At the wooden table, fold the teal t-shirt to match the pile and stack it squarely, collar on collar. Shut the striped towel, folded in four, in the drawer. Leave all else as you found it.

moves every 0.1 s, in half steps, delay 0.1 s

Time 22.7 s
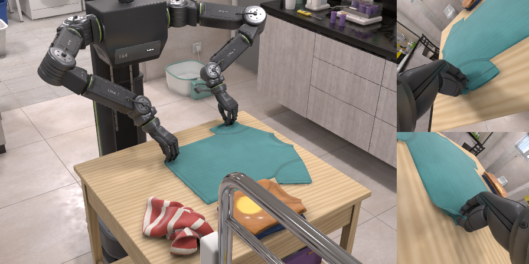C530 R471735616503600499590496458002t514535602i517549604m504551604r489548603l476550592e387651614 L523735674500600500429500571000t513454598i519451606m503450605r490458602l477456592e552656741

Rt499501501i500499500m500499501l500498500
Rt499499501i500500501m500500501
Rt499497501i500501500
Rm500499500r500498500l501498500
Rt499497501i500501500
Ri500501501m500500501
Rt499497501
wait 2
Rt500497501
R497504501t500501500i500499500
R500502500t501507498i500497499m500498499
Rt501513495i500493498m500496499
Rt501514495r500499499
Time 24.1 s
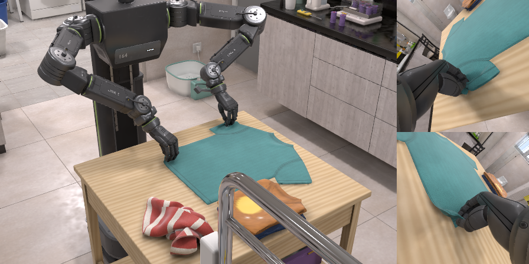C530 R472735616503600499590496458004t513533603i517548605m504550605r489546603l477547592e387651614 L523735674500600500429500571000t513454598i519451606m503450605r490458602l477456592e552656741

R500500500m500497499
Ri499493498m500497499r500498500l500499500
Rt501513495i499492497m500496499
hold
Rt501514494r500498499l500499500
R497502501m500496498
Rl500499500
hold
R498500499500502500500 L500494500t505480486i497523489m501512495
R498498499501504503500 L502484496502502501500t504485491i497520491m501510496
R499494497502506505500 L505472491502504501500t503488493i497518492m500509496
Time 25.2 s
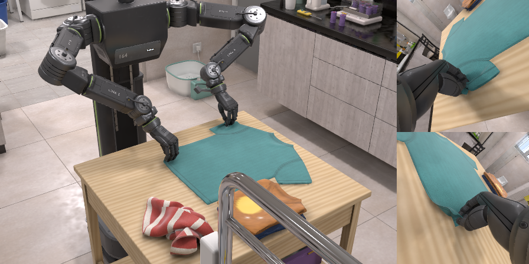C530 R472735616503600499590497457001t513534603i517548605m503547604r489544602l477545592e387651614 L523735674500600500429500571000t513454599i519451606m503450605r490458602l477456592e552656741

R502488496504510509500i500491497 L509460487503506504500t503490495i498516494m500508497
R503484495506514510500 L513452480504506505500t502491496i495514494r500501500
R505482496506516510500e520486501 L517444475506508505500t502492496i493511495l500501500
R506480492506520510500e520490501 L522440466506510505500t502492497i496512495e499474502
R506480489506524510500 L526436459508510506500t504493497e497454492
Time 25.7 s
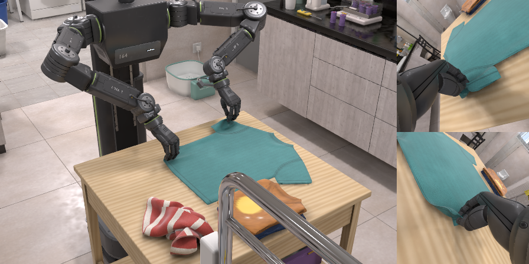C530 R472733615498600502587502451001t513534603i518548605m503547604r489544602l477545592e390648614 L525727671497600503432496573000t511455599i518452606m503450606r490458602l477456592e552651743

R507480486506526510500 L530438452508512506500t504494497m501507497
R510482485506528510500 L532440447508512506500
R511484483506528510500 L534448443508512506500t504494498
R511484483508528511500 L535456442510512507500t504494498i499512495
R511486483509528509500 L535464442510512507500
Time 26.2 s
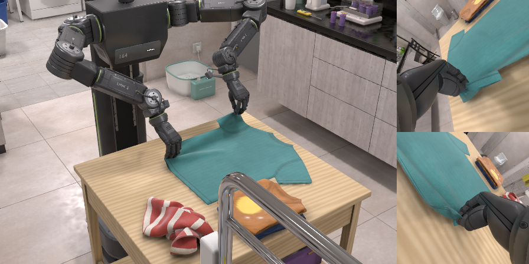C530 R474730612492599507577511437001t513534603i518548605m503547604r489544602l477545592e394646615 L531716662493599509438489578000t511455600i518452606m502450606r490459602l477457592e552643740

R509488482509526509500 L533470445508512506500
R508492484507522508500 L529478450506510505500
R507494486506518505500 L527484458506510505500e492488464
R505494491504514505500 L519490469
L512494481
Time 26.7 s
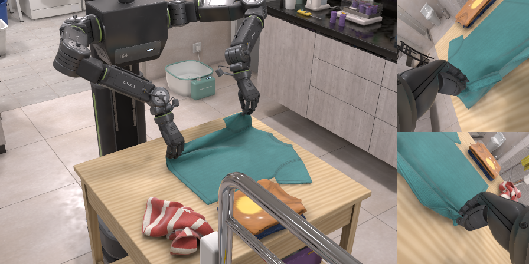C530 R476728609487598514564519426001t513534603i518548605m503547604r489544602l477545592e399645615 L538711651489598516445481581000t512455600i520452606m503450606r490459602l477457592e551640734

Lt503495498
hold
L497498501
L497498501
hold
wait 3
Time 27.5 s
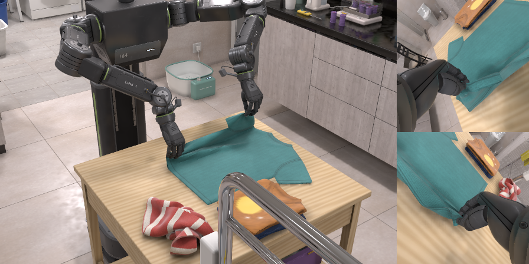C530 R477727608487598516561521424001t513534603i518548605m503547604r489544602l477545592e400645616 L540710649489598517447480582000t512455600i520452606m503450606r490459602l477457592e550639731

L496498503
R496500503 L495498504 B501500500
R495500506 L494498508 B503500500
R493500510 L493498510 B505500500
R491500513 L491500513 B507500500
R486498518 L489500517502500501500 B508500500
R484498521 L486498522 B509500500
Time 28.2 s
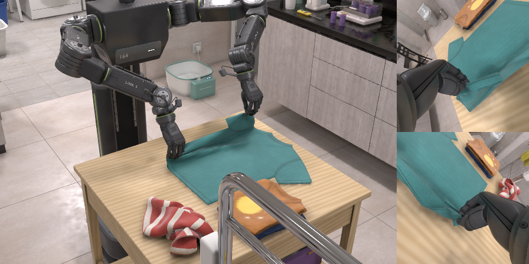C530 R477727608487598516561521424001t513534603i518548605m503547604r489544602l477545592e401645614 L540710649489598517447480582000t512455600i520452606m503450606r490459602l477457592e551639731

R483498525e496492500 L482498526 B511500500
R481500528 L481498528 B512500500
R480500530 L480500530 B513500500
R478500534 L479500532 B514500500
R477498535 L475498534 B515500500
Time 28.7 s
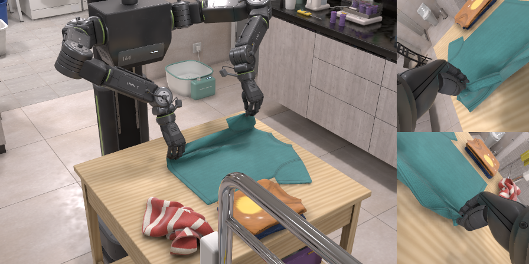C530 R477728607487598516561520424001t513534603i518548605m503547604r489544602l477545592e402643609 L540710648489598517447479582000t512455600i520452606m503450606r490459602l477457592e555639729

R474498536 L475498534 B515500500
R474498536 L474498536 B516500500
R473498538 L473498538e503496524 B516500500
R473500538 L475498539 B516500500
R475500539 L473498538 B516500500
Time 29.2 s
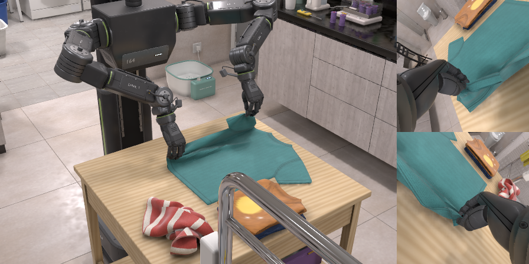C530 R477727607487598516561520424001t513534603i518548605m503547604r489544602l477545592e403643601 L540710648489598517447480582000t512455600i520452606m503450606r490459602l477457592e561640727

R475500539 L473500538 B516500500
R475498539 L474500536 B515500500
R474498536e491500500 L476500537500502500500 B515500500
R475498534e496494500 L477498535 B514500500
R479500532e494500499 L478498534 B513500500
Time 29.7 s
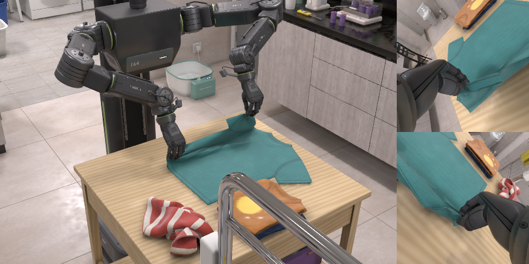C530 R477727607487598516561520424001t513534603i518548605m503547604r489544602l477545592e406644594 L540710648489598517447480582000t512455600i520452606m503450606r490459602l477457592e566640725

R480500530e494502499 L480498530 B512500500
R481500528e494504499 L481498528 B511500501
R483498525e496502500 L483498523 B509500501
R484498521e500498500 L484498521 B508500500
R488498519 L486498518 B506500499
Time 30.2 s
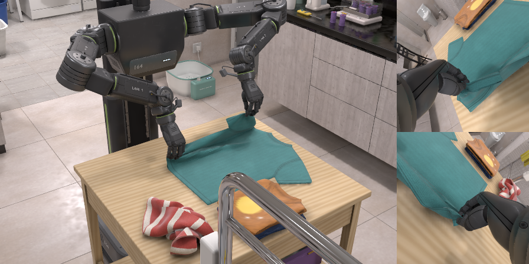C530 R477727607487598516561520424001t513534603i518548605m503547604r489544602l477545592e408644588 L540710648489598517447480582000t512455600i520452606m503450606r490459602l477457592e569641724

R491500513 L488498514 B505500500
R492500511 L493500510
hold
hold
hold
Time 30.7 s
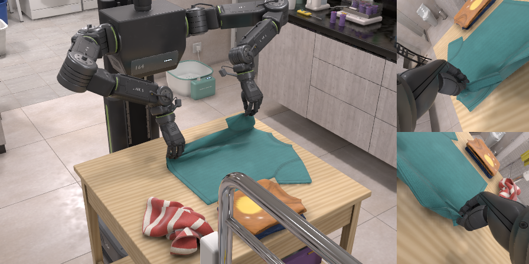C530 R477728608487598516561521424001t513534603i518548605m503547604r489544602l477545592e409644586 L540710649489598517447479582000t512455600i520452606m503450606r490459602l477457592e570641723

hold
hold
hold
R500498500504502502500 L501498498504500502500
R501498498506504505500 L503498495505500503500
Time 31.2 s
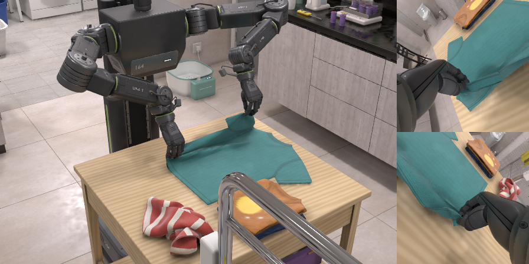C530 R476727608487598516561521424001t513534603i518548605m503547604r489544602l477545592e409644586 L540710649489598517447479582000t512455600i520452606m503450606r490459602l477457592e570641723

R502500496511506508500 L506500489509502505500
R503500495513506509500 L507500486512502507500
R504500493517508511500 L509502482513504509500
R504498493519510512500 L513502480515504510500
R505498491521510516500 L515502476517504511500
